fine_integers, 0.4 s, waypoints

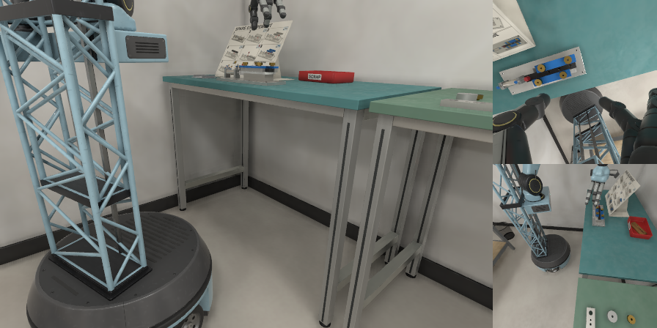R 524 -246 1075, 0 -1 -100, -62 -79 0, 89, tips 0 -57 176, 30 125 157, 0 55 178, -30 125 157. Base. Camera -510 -825 951, 80 49 -35, 53 -85 1
52352,-24579,107534,29646,-10217,34,8923,0,-5732,17567,3034,12501,15655,0,5520,17796,-3034,12503,15666,0,0,0

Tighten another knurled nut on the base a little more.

done
